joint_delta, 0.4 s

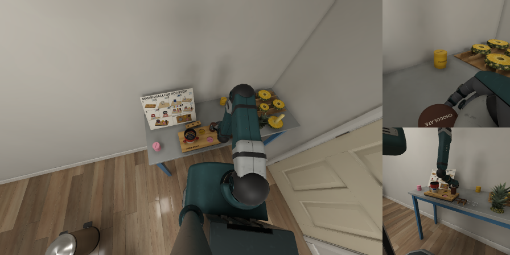R joints -1 75 115 -61 53, 545 44 958, 38 48 -79, 78 -62 -1, 33, tips 15 14 124, 16 80 126, 6 45 63. Torso joints 938. Base. Camera 5 179 1871, 48 5 -87, 10 -100 0

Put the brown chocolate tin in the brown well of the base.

R500526478493503485t502521497i502479497m500500500
